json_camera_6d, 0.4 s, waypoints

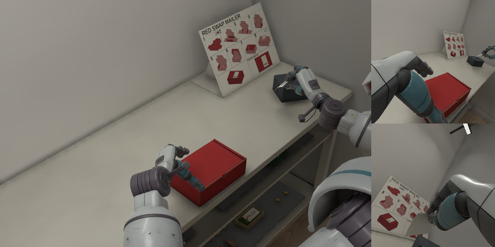R 405 -166 1851, -29 -12 95, -15 -97 -17, 0, tips 21 51 152, 30 65 154, 6 65 153. L 15 138 1470, 60 33 73, 37 70 -62, 119, tips 21 13 152, 30 -125 155, 6 -130 154. Base. Camera 1154, 0 -80 -60
{"right": {"position": [0.405, -0.166, 1.851], "rotation": [-0.944, 0.196, -0.266, -0.154, -0.973, -0.172], "gripper": 0.000, "thumb": [0.021, 0.051, 0.152], "index": [0.030, 0.065, 0.154], "middle": [0.006, 0.065, 0.153]}, "left": {"position": [0.015, 0.138, 1.470], "rotation": [0.708, -0.639, -0.300, 0.367, 0.696, -0.617], "gripper": 0.119, "thumb": [0.021, 0.013, 0.152], "index": [0.030, -0.125, 0.155], "middle": [0.006, -0.130, 0.154]}, "base": [0.000, 0.000, 0.000]}

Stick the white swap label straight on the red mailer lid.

{"right": {"position": [0.335, -0.118, 1.787], "rotation": [-0.939, 0.201, -0.278, -0.156, -0.972, -0.176], "gripper": 0.000, "thumb": [0.023, 0.058, 0.150], "index": [0.029, 0.057, 0.151], "middle": [0.006, 0.064, 0.152]}, "left": {"position": [0.015, 0.138, 1.470], "rotation": [0.708, -0.639, -0.300, 0.367, 0.697, -0.616], "gripper": 0.119, "thumb": [0.021, 0.012, 0.152], "index": [0.030, -0.129, 0.154], "middle": [0.006, -0.129, 0.154]}, "base": [0.000, 0.000, 0.000]}
